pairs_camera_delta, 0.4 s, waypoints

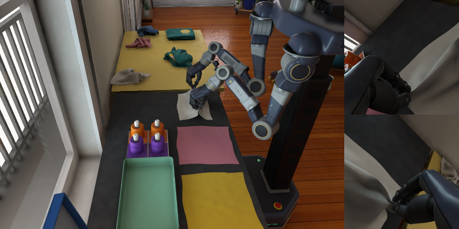R 121 -164 1524, -1 80 60, -98 11 -16, 0, tips 18 42 124, 25 55 126, 6 51 124, -10 43 56, -22 42 51. L 128 -40 1362, 0 80 60, 100 6 -8, 1, tips 15 -33 124, 23 -46 124, 6 -51 126, -10 -40 63, -21 -39 57. Base. Camera 848, 0 -80 -60

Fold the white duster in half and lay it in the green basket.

R: position x=+0 y=+0 z=+0 thumb thumb_x=-2 thumb_y=+12 thumb_z=-5 index index_x=-3 index_y=-9 index_z=-3 middle middle_x=+0 middle_y=-4 middle_z=-2 ring ring_x=+0 ring_y=+0 ring_z=+0 little little_x=+0 little_y=+0 little_z=+0 | L: position x=+0 y=+0 z=+0 grip=-1 thumb thumb_x=+1 thumb_y=-3 thumb_z=-1 index index_x=+1 index_y=-1 index_z=+0 middle middle_x=+0 middle_y=+1 middle_z=+0 ring ring_x=+0 ring_y=+0 ring_z=+1 little little_x=+0 little_y=+0 little_z=+1 | base forward=+0 left=+0 turn_left=+0.0
